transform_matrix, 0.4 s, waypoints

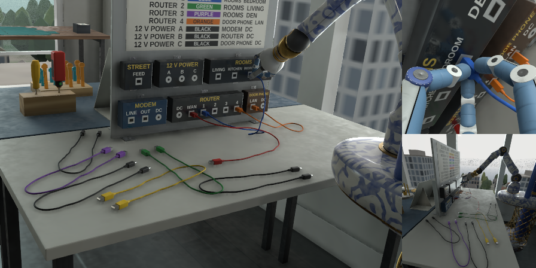R 687 103 1009, 81 7 -59, -58 -8 -81, 11, tips 0 -6 142, 15 7 145, -15 7 145. Base. Camera -710 979 1315, 85 -41 -32, -41 -91 7
matrix: 0.099 -0.581 0.808 0.687 -0.995 -0.075 0.068 0.103 0.021 -0.811 -0.585 1.009; gripper: 0.011; thumb: 0.000 -0.006 0.142; index: 0.015 0.007 0.145; middle: -0.015 0.007 0.145
base: 0.000 0.000 0.000

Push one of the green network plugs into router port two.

matrix: 0.104 -0.583 0.806 0.626 -0.994 -0.077 0.072 0.095 0.020 -0.809 -0.588 1.024; gripper: 0.029; thumb: 0.000 -0.021 0.146; index: 0.020 0.011 0.146; middle: -0.020 0.011 0.147
